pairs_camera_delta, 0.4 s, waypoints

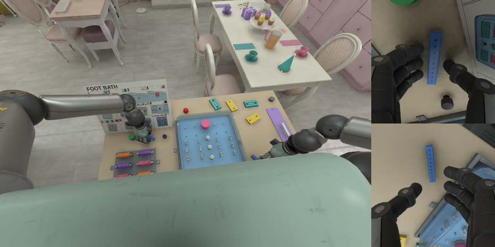R 408 167 665, -1 47 88, -77 56 -31, 32, tips 0 -26 145, 23 24 146, 0 24 146, -23 24 147. L -231 76 817, 0 47 88, 35 -82 44, 29, tips 0 24 145, 23 -22 147, 0 -23 146, -23 -22 147. Base. Camera 782, 0 -47 -88

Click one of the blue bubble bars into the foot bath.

R: position x=+0 y=+0 z=+0 grip=+1 thumb thumb_x=+0 thumb_y=+0 thumb_z=+0 index index_x=+0 index_y=+0 index_z=+0 middle middle_x=+0 middle_y=+0 middle_z=+0 ring ring_x=+0 ring_y=+0 ring_z=+0 | L: position x=+0 y=+1 z=+2 rotation rx=+0.2 ry=+0.0 rz=+0.0 grip=-20 thumb thumb_x=+0 thumb_y=-16 thumb_z=-5 index index_x=+0 index_y=+9 index_z=-2 middle middle_x=+0 middle_y=+9 middle_z=-2 ring ring_x=+0 ring_y=+9 ring_z=-2 | base forward=+0 left=+0 turn_left=+0.0
